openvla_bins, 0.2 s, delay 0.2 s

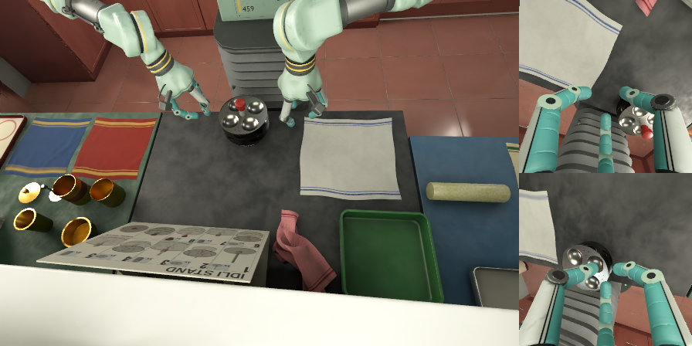R -161 -173 735, 39 47 79, -77 -31 56, 27, tips 0 -21 147, 18 11 146, -18 11 147. L 99 -150 673, 12 44 89, -63 72 -28, 48, tips 0 32 147, 28 -16 146, -28 -16 147. Base. Camera 751, -12 -44 -89

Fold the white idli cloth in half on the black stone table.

129 129 127 128 126 129 48 128 128 128 128 128 128 128 128 128 128 128 128 128 128 128 85 128 128 128 128 128 128 128 128 128 128 128 128
